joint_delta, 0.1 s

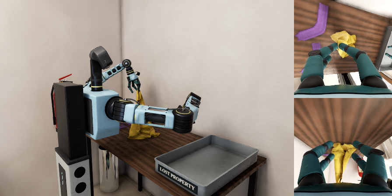R joints 79 63 -74 98 115 -78 -147, 486 -196 162, 0 57 -82, -100 0 0, 45, tips 19 -31 131, 19 30 131, -19 31 131, -19 -31 131. L joints 106 56 -73 93 -79 100 -41, 513 247 332, 26 -22 -94, 11 -96 25, 0, tips 19 -3 129, 19 -18 131, -19 -40 131, -19 37 131. Torso joints 658. Base. Camera -434 -1013 562, 63 75 -18, 77 -64 0

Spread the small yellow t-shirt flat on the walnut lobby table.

R500498500500499501501499t500500500i500499500m500499500r500501500 L500500500500500500500501t500493497i500516494m500499500r500500500 B500500500
